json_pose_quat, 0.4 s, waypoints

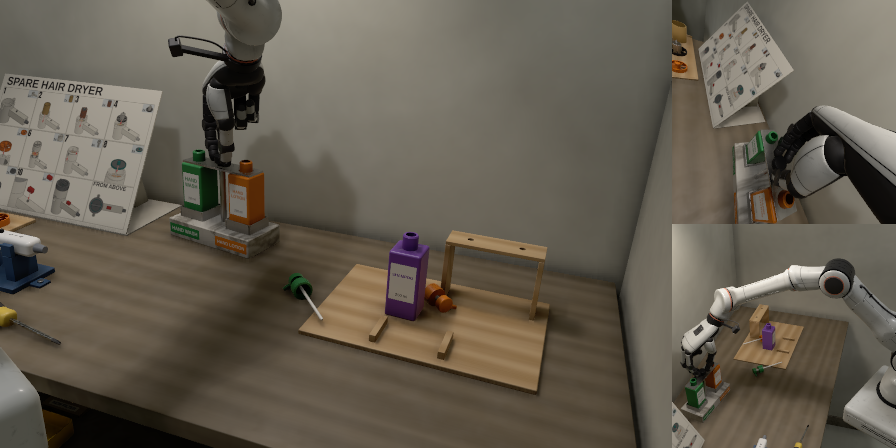R 697 371 999, -1 0 -100, 41 91 0, 19, tips 19 45 176, 33 86 178, 9 85 178, -14 58 84, -30 58 76. Base. Camera 61 -552 1306, 67 65 -37, 71 -71 4
{"arm": {"position": [0.697, 0.371, 0.999], "rotation": [0.007, -0.210, -0.978, 0.000], "gripper": 0.019, "thumb": [0.019, 0.045, 0.176], "index": [0.033, 0.086, 0.178], "middle": [0.009, 0.085, 0.178], "ring": [-0.014, 0.058, 0.084], "little": [-0.030, 0.058, 0.076]}, "base": [0.000, 0.000, 0.000]}

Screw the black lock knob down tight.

{"arm": {"rotation": [0.002, -0.410, -0.912, -0.002], "gripper": 0.005, "thumb": [0.023, 0.054, 0.174], "index": [0.033, 0.082, 0.177], "middle": [0.008, 0.081, 0.177], "ring": [-0.014, 0.059, 0.080], "little": [-0.030, 0.059, 0.072]}, "base": [0.000, 0.001, 0.000]}
